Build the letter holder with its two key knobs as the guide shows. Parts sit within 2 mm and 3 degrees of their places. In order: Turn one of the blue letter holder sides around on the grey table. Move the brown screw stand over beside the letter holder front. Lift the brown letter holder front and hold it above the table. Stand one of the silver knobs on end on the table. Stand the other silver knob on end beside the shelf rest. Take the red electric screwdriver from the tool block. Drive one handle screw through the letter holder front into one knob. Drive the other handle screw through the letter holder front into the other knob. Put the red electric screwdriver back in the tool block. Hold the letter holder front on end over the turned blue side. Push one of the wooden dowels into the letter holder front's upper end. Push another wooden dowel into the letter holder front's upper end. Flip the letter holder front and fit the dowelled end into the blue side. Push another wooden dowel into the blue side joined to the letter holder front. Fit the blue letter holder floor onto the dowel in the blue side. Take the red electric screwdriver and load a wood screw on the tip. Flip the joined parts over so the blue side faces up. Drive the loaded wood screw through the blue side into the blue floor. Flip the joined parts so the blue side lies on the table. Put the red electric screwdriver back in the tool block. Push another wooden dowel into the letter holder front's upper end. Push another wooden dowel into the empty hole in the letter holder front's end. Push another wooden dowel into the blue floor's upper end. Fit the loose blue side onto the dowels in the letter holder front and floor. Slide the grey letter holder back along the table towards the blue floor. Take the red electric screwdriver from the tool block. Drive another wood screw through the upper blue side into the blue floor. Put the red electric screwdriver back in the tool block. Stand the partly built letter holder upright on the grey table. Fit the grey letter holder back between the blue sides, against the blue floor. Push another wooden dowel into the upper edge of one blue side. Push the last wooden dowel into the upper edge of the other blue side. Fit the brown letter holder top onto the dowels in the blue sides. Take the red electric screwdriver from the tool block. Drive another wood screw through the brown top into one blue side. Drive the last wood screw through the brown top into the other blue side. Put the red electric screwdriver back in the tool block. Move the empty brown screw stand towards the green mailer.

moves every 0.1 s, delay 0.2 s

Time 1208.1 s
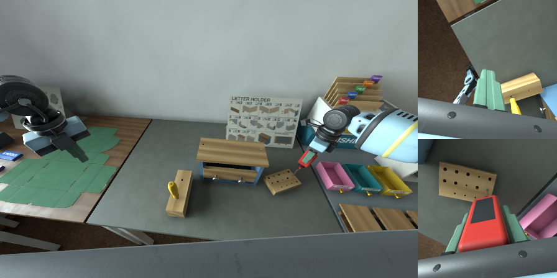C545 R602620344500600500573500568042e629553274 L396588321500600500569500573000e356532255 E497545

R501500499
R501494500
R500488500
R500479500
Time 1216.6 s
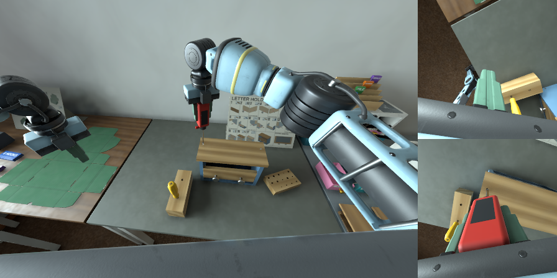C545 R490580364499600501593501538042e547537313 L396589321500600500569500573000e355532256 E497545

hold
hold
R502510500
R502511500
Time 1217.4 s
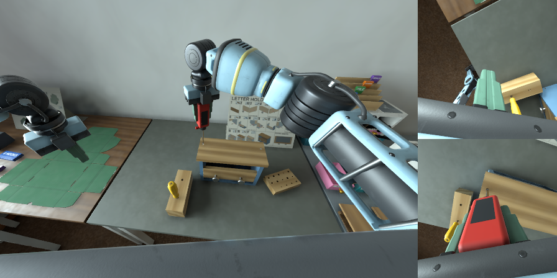C545 R490581364499600501592501538042e547537313 L396588321500600500569500573000e355532256 E497545

hold
R502512500
R502512500
R501512500
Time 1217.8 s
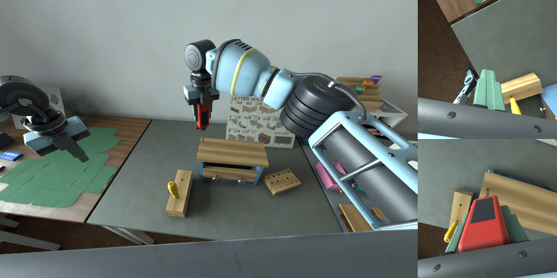C545 R490581364499600501592501538042e547537313 L396588321500600500569500573000e355532256 E497545

R501512500
R501512500
hold
R501512500
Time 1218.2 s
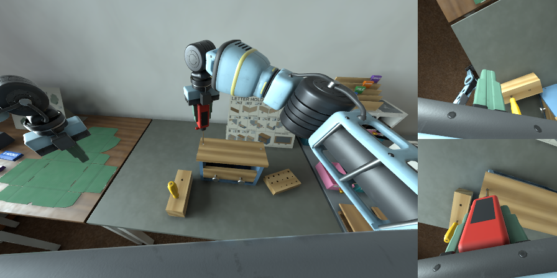C545 R490582364499600501592501538042e547537313 L396588321500600500569500573000e356532256 E497545

R501512500
R501513500
hold
hold
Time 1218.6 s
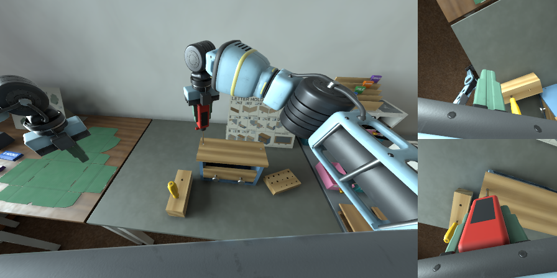C545 R490582364499600501592501538042e547537313 L396588321500600500569500573000e355532256 E497545

hold
hold
hold
R502512500
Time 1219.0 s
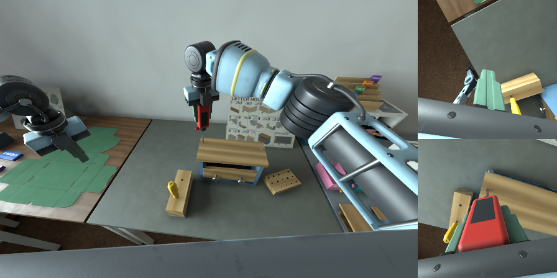C545 R490582364499600501592501538042e547537313 L396588321500600500569500573000e355532256 E497545

hold
R501513500
hold
hold
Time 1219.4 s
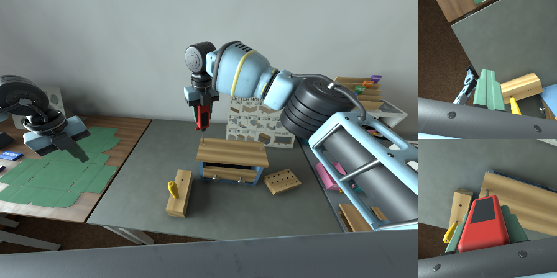C545 R490582364499600501592501538042e547538314 L396588321500600500569500573000e355532256 E497545

hold
hold
hold
R502513500
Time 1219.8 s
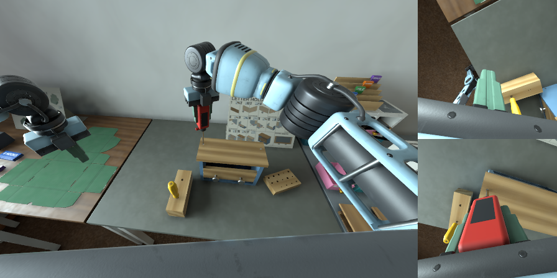C545 R490583364499600501592501538042e547538314 L396588321500600500569500573000e355532256 E497545

hold
hold
hold
hold
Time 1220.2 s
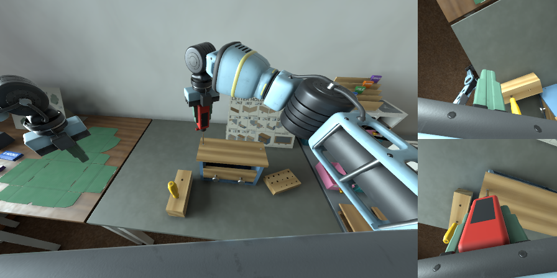C545 R490583364499600501592501539042e548538314 L396588321500600500569500573000e355532256 E497545

hold
R501513500
hold
hold
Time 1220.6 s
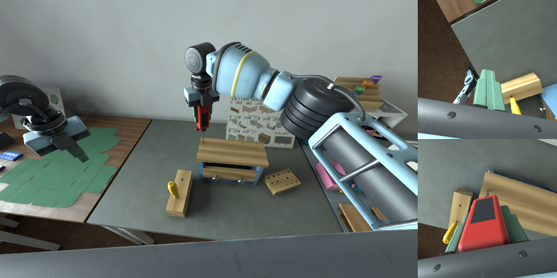C545 R490583364499600501592501539042e548538314 L396588321500600500569500573000e355532256 E497545

hold
hold
hold
R501513500
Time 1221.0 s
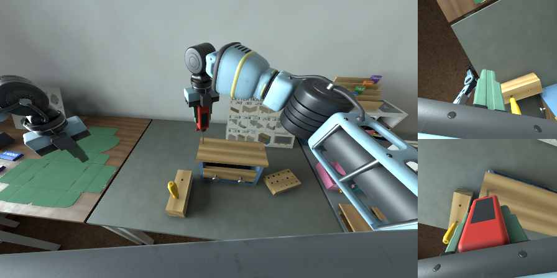C545 R490583364499600501592501539042e547538314 L396588321500600500569500573000e355532256 E497545

hold
hold
hold
hold
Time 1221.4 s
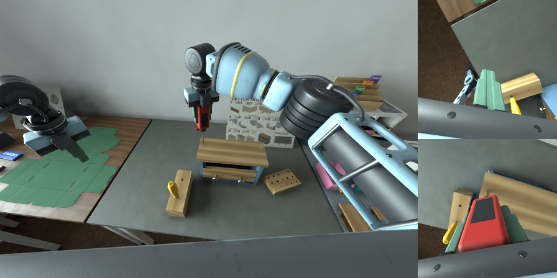C544 R490583364499600501592501539042e547538314 L396588321500600500569500573000e355532256 E497545

R502513501
hold
hold
R501513500
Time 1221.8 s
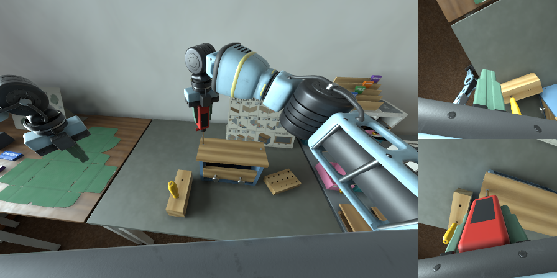C544 R490583364499600501592501539042e547538314 L396588321500600500569500573000e355532256 E497545

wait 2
R501511500
R501500501
R500488500
R492479493499504499500
R480477484500507499500
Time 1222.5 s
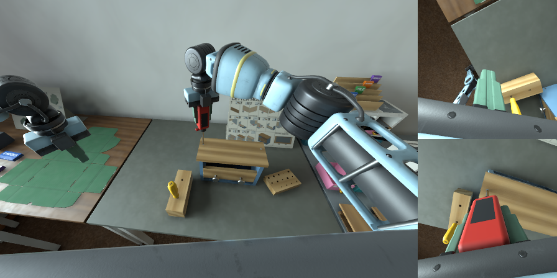C545 R490582364499600500593501538042e547537313 L396588321500600500569500573000e355532255 E497545

R468489475500512499500
R462502471499516499500
R464516471499517500500
R470525474499516500500e488511498
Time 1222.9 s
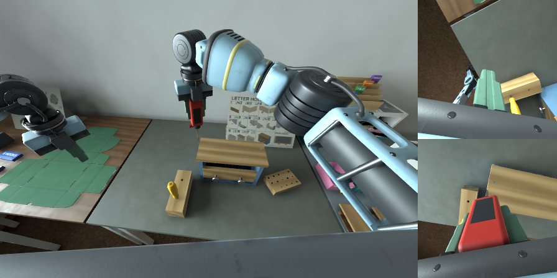C545 R482575358500600500596500527042e541534312 L396588321500600500569500573000e355532255 E497545

R480534480499513500500e493515499
R488539485500509500500e498521501
R494541489500507500500e503523501
R497543490499506500500e503523501
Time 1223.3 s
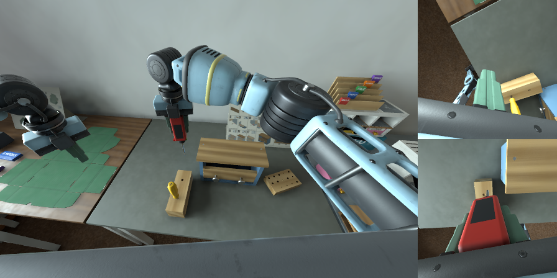C545 R468587346501600499600499503042e535541311 L396588321500600500569500573000e355532255 E497545

R498536492499505500500e502519500
R498529493500504500500e501516499
R498516496e501509499
hold
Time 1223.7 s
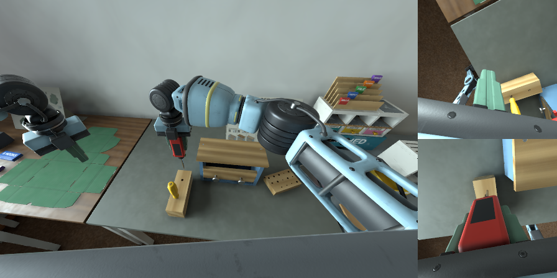C545 R467603342501600498600499495042e536548311 L396588321500600500569500573000e355532255 E497545

R500500500
hold
R500500498
R497504490500500501500
R495508484
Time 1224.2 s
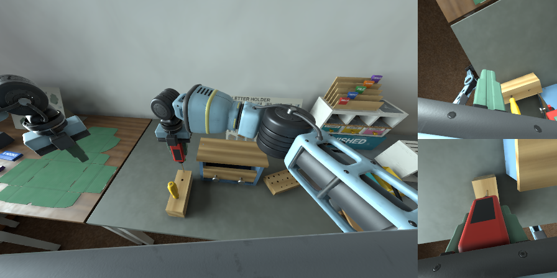C545 R466607342501600499600499493042e536551311 L396588321500600500569500573000e355532255 E497545

R496511485500500501500
R498512490
R499514495
R500513499
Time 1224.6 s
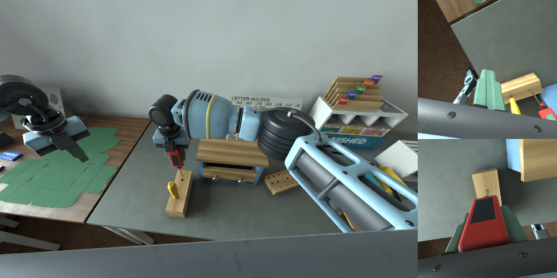C545 R465611336500600499600500493042e537554311 L396588321500600500569500573000e356532255 E497545

R500507500
hold
hold
R500510500
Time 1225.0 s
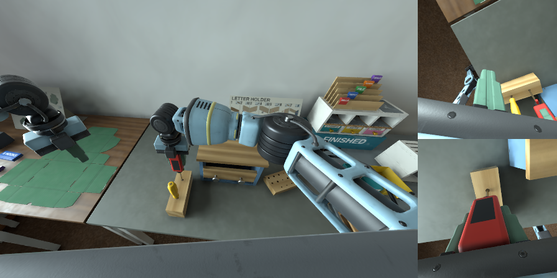C545 R465615335500600499600500493042e537556311 L396588321500600500569500573000e355532255 E497545

R501521500501500500500
R501531499
R501541500e500519498
R501547501e499521498
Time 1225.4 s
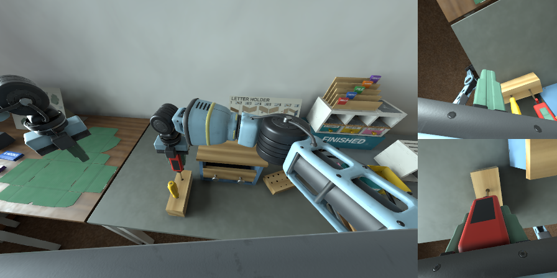C544 R464616337500600500600500494042e536556312 L396588322500600500569500573000e355532257 E497545

R499516502
R500502499
R500501499
hold
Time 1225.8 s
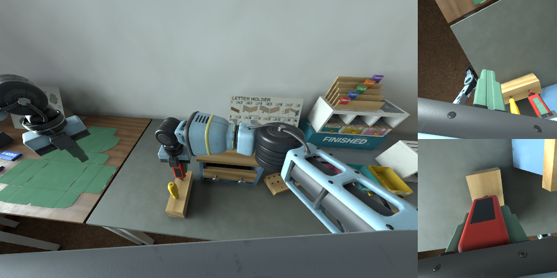C545 R465628335500600500600500493042e536562310 L396588321500600500569500573000e355532255 E497545

hold
hold
hold
R500500500501500500520
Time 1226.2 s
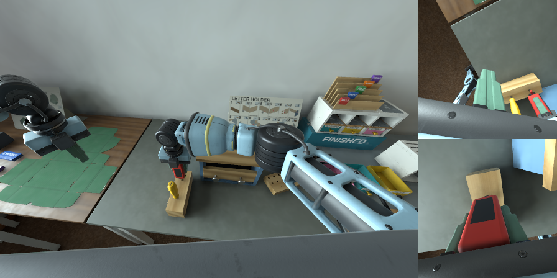C545 R465629335500600499600500493042e536562309 L396588321500600500569500573000e356532255 E497545

hold
hold
hold
hold
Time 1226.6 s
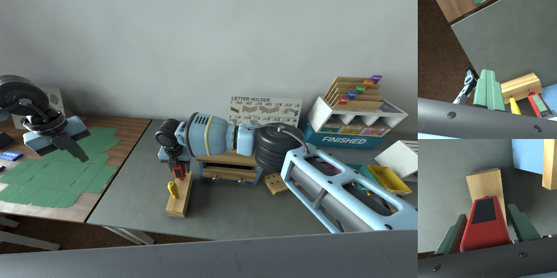C545 R465629335500600500600500493062e536562310 L396588321500600500569500573000e355532255 E497545

hold
hold
R501489500499500499518 L508501504500492500512
R502476500 L517502508500484500528
R502464501 L523502511500480500500
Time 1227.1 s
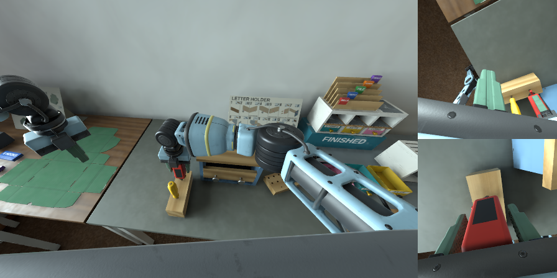C545 R465628335500600500600500493062e536561310 L396589321500600500568500574000e356532256 E497545

R501458501 L525502512500479500528
R501453500e502473504 L525502512500478500500
R506454499500502499500 L524503512500477500516
R522465498500504499500 L524503512500477500500
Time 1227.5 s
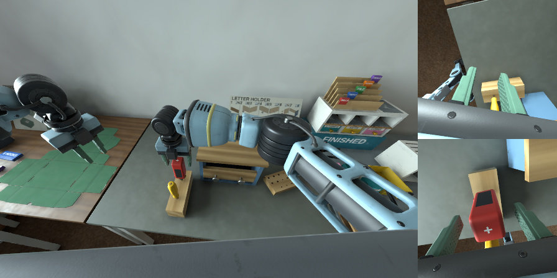C545 R465614336501600500600499493080e537555311 L405589325500600500546500589042e359530263 E497545

R539479496499507500500 L525502512501477500503e516492520
R549489496499509500500 L526502512501477500500e516491519
R553494495500509500500 L526501512500478501500
R553497494499509500500e554499499 L524503511500478500500
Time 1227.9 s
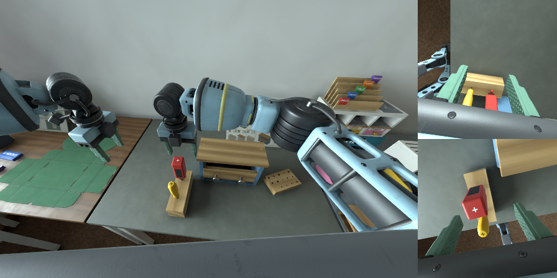C545 R477598334501600500599499485080e553547314 L417591331500600500509500600059e368526274 E497545

R552495495499510500500 L524501512501477500500
R552496495500510500500 L524502512500477500500
R553498494500509500500 L525504512500478500503
R553497495499509499500 L525502512501478500500
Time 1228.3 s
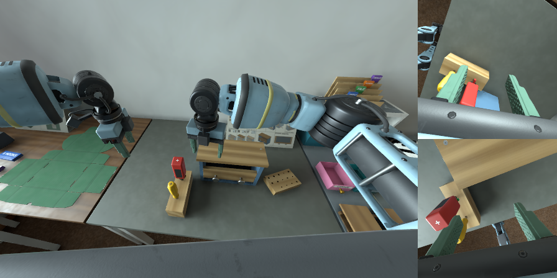C545 R500596332501600499596499471080e576547312 L428591336500600500475500597059e376524283 E497545

R553497495499510499500e547497482 L525502511500477500513
R552498494500510500500e547497479 L524502511500477500500
R552499494500509500500e545499475 L524502512500478500512
R553500495499509499500e543500473 L524503512500478500500
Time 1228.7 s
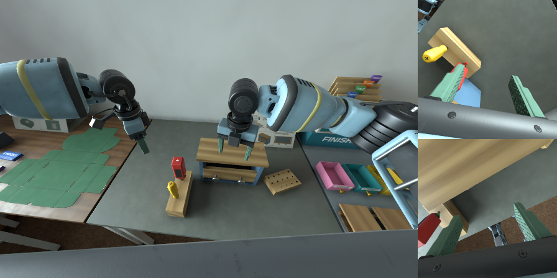C545 R523595329501600499591499458080e597546304 L439592341500600499444501583075e385523290 E497545

R553498495500509499500 L525502512501477500513
R553501494500509500500 L524504512500477500500
R551499495500509500500 L524501512501478500509
R543499496499508500500 L522502510501481501500
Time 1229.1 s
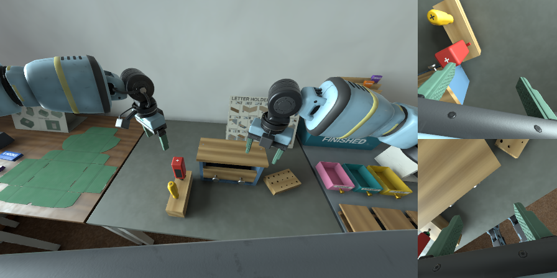C545 R543595327501600499585498447080e611546295 L448594345500600499422500563101e392523295 E497545

R532500497499506499500 L518502509500484500500
R517500499500503499500 L510501506500490500500e513498504
L503501502e505497501
Le501498500
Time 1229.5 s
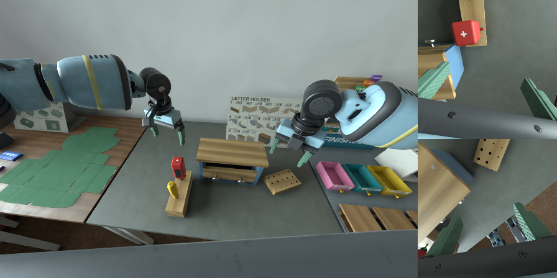C545 R562594325501600499578498438080e623547282 L457594350500600500407500538110e402523299 E497545

hold
L500498500
hold
hold
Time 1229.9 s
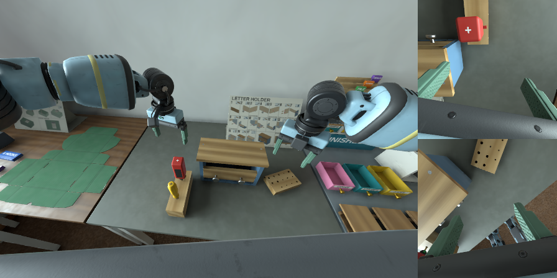C545 R563594325501600499578498437080e624546281 L458594351500600500406500535110e404523299 E497545

R500500500
L500499500
hold
hold
hold
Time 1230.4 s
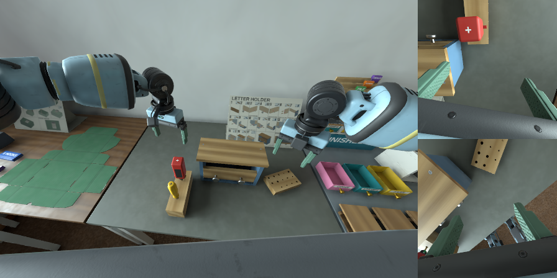C545 R563595325501600499578498437080e624547281 L458594351500600500406500535110e403522299 E497545

B500500498
B501499491
B503499480
B504498469
B505498460
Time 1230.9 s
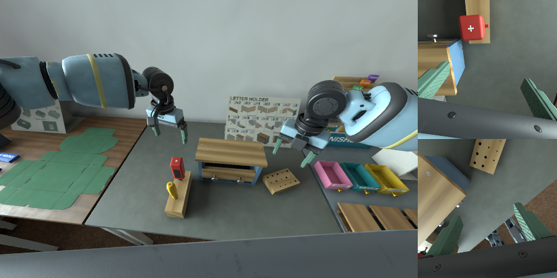C545 R563594325502600499578498437080e624547282 L458594351500600500406500535110e403523299 E497545

B506497451
B507496443
L500500500 B507496436
B508496430
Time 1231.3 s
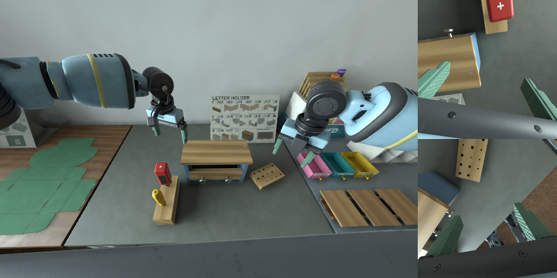C545 R563594325502600499578498437080e625547281 L458594351500600500406500535110e404523300 E497545

B509495426
B509495423
B509495421
B509495420
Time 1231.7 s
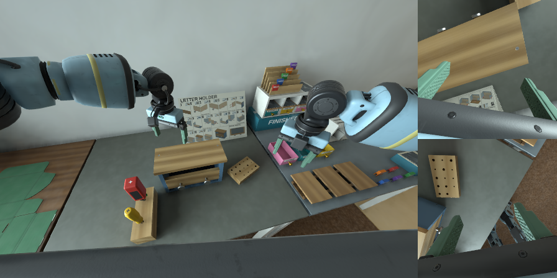C545 R563594325501600499578498437080e622547284 L458594351500600500406500535110e401523296 E497545

B509495421
B509495424
B509495428
B508496434
